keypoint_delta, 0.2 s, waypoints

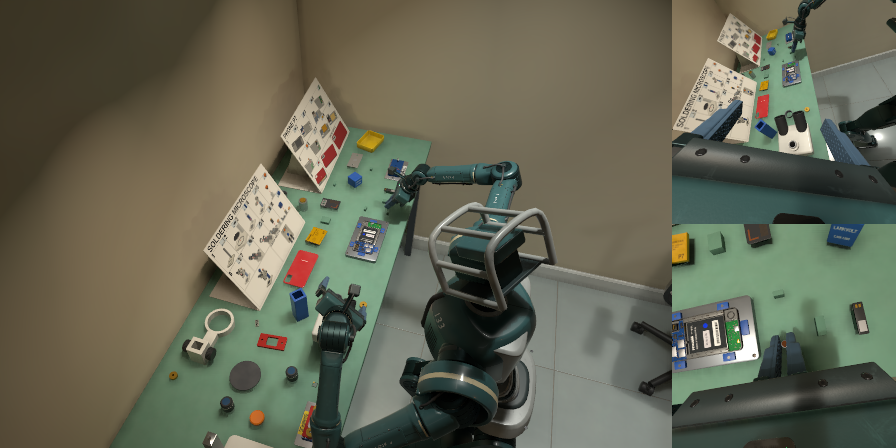R 166 1394 1366, -50 85 15, 28 0 96, 9. L -7 1079 734, 10 52 85, 76 51 -41, 110. Base. Camera 1451, -2 74 67, 100 3 0

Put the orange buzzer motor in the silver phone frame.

R460490470501500504499500496 L499500500502500499500502500 B500500500
